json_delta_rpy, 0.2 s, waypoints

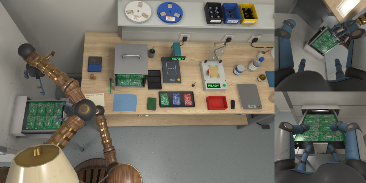R 546 194 39, 0 96 -28, 71 -20 -68, 100, tips 0 -60 179, 59 0 179, 0 59 178, -60 0 178. L 704 235 337, 0 0 -100, 0 -100 0, 195, tips 0 110 179, 110 0 179, 0 -110 179, -110 0 179. Camera 101 -229 1574, 38 -8 -92, -3 -100 7

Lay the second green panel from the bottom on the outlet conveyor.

{"right": {"position": {"x": -0.3, "y": -10.1, "z": 10.0}, "rotation": {"roll": 0.1, "pitch": 0.0, "yaw": 0.1}, "thumb": {"thumb_x": 0.0, "thumb_y": 0.7, "thumb_z": 0.0}, "index": {"index_x": -0.2, "index_y": 0.0, "index_z": -0.1}, "middle": {"middle_x": 0.0, "middle_y": -0.3, "middle_z": -0.1}, "ring": {"ring_x": 0.7, "ring_y": 0.0, "ring_z": -0.1}}, "left": {"position": {"x": -0.3, "y": -0.3, "z": 0.3}, "rotation": {"roll": 0.0, "pitch": -0.1, "yaw": 0.0}}}
